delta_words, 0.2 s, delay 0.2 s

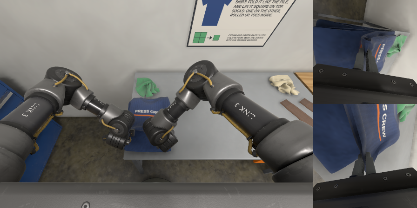R 41 676 309, 1 81 58, 2 -58 81, 7. L -149 676 314, 1 82 58, 2 -58 82, 7. Base. Head 0 54. Camera 1619, 0 81 58, 100 0 0

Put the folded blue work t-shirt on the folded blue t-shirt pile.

R down 28 near 34 tipnear 1 close 3 L left 1 down 28 near 34 tipnear 1 close 1 E500500
